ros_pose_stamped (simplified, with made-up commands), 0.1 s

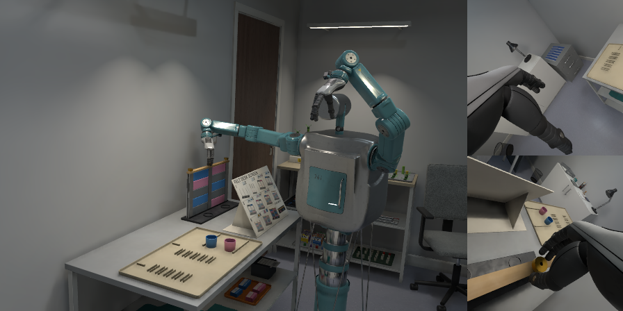R 249 -676 282, 0 1 -100, 58 81 1, 36, tips 15 21 124, 21 73 126, 4 72 125. L 478 184 624, 0 0 -100, -100 0 0, 96, tips 15 12 123, 21 -106 124, 4 -106 125. Base. Camera 1749 1011 750, -69 -70 -18, -71 70 4
right_pose: {position: {x: 0.2490, y: -0.6761, z: 0.2817}, orientation: {x: 0.307, y: 0.952, z: 0.005, w: 0.000}}
right_gripper: {position: 0.0364}
right_thumb: {thumb_x: 0.0152, thumb_y: 0.0212, thumb_z: 0.1242}
right_index: {index_x: 0.0214, index_y: 0.0728, index_z: 0.1259}
right_middle: {middle_x: 0.0040, middle_y: 0.0723, middle_z: 0.1253}
left_pose: {position: {x: 0.4782, y: 0.1837, z: 0.6242}, orientation: {x: 0.707, y: -0.707, z: -0.001, w: 0.001}}
left_gripper: {position: 0.0960}
left_thumb: {thumb_x: 0.0152, thumb_y: 0.0120, thumb_z: 0.1231}
left_index: {index_x: 0.0212, index_y: -0.1057, index_z: 0.1242}
left_middle: {middle_x: 0.0041, middle_y: -0.1062, middle_z: 0.1253}
base: {forward: 0.0000, left: 0.0000, turn_left: 0.000}

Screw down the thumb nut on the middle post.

right_pose: {position: {x: 0.2488, y: -0.6762, z: 0.2816}, orientation: {x: 0.308, y: 0.951, z: 0.003, w: -0.001}}
right_gripper: {position: 0.0331}
right_thumb: {thumb_x: 0.0152, thumb_y: 0.0232, thumb_z: 0.1242}
right_index: {index_x: 0.0214, index_y: 0.0678, index_z: 0.1249}
right_middle: {middle_x: 0.0040, middle_y: 0.0693, middle_z: 0.1253}
left_pose: {position: {x: 0.4783, y: 0.1837, z: 0.6242}, orientation: {x: 0.707, y: -0.707, z: -0.001, w: 0.001}}
